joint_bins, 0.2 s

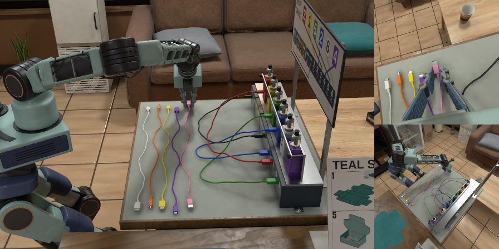R joints -120 -68 -106 103 -58 48 -31, 571 1 811, 21 37 -90, 88 -48 0, 14. Torso joints 271. Base. Camera -139 -1312 1623, 40 75 -52, 87 -49 -3

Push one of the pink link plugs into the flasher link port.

129 140 126 135 128 118 155 0 128 128 128 128
